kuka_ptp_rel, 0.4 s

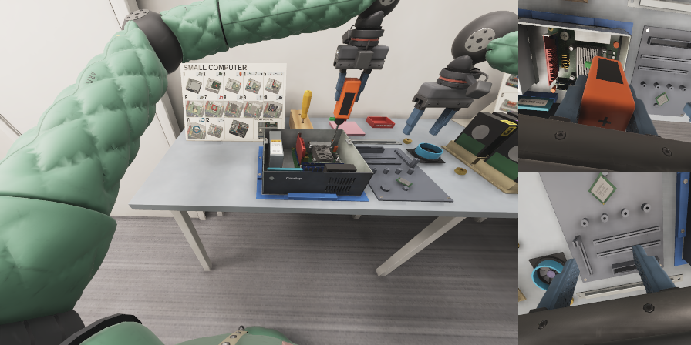R joints 122 66 -107 114 -74 96 -139, 661 -386 153, 0 0 -100, -12 99 0, 66. L joints 109 12 -85 90 108 -97 -100, 703 -167 224, 0 -1 -100, 0 -100 1, 42. Torso joints 449. Base. Camera 143 8 395, 74 11 -67, 15 -99 0

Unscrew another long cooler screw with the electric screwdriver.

L: GRIP(31.5)
